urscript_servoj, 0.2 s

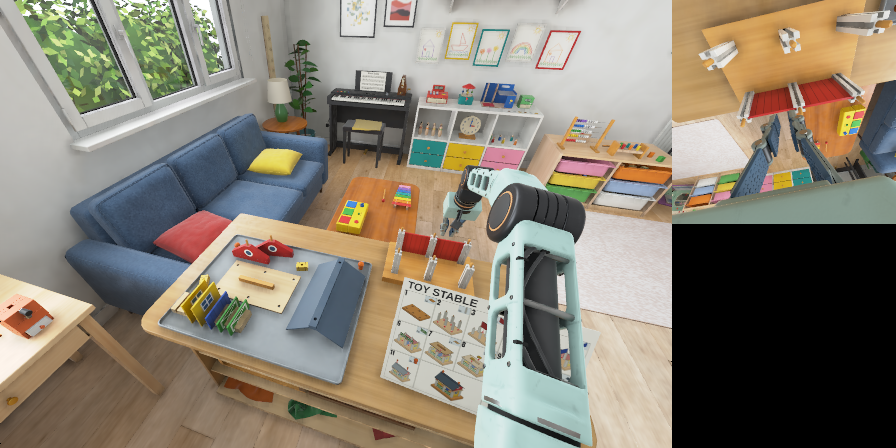R joints 10 64 9 52 -9 45 -3, 793 -72 191, 35 -1 -94, 0 100 -1, 17. Torso joints 443. Base. Camera 4 155 810, 75 17 -63, 22 -97 0
servoj([0.1747, 1.1093, 0.1615, 0.8992, -0.1484, 0.7878, -0.0442])
rq_move(224)
set_torso([0.443])
set_base([0.000, 0.000, 0.0000])

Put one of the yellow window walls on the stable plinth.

set_base([0.007, 0.021, -0.0234])
